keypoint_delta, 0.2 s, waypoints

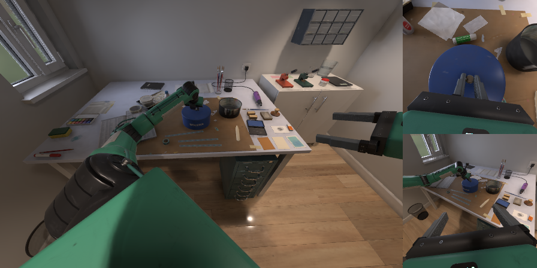R 347 233 275, -56 42 71, 75 -10 65, 110. L -36 487 763, 10 84 53, 98 0 -19, 20. Camera 595, 0 69 73, 100 0 0

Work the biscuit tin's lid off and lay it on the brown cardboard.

R500500500500500501500500501 L499494501482500502521500494
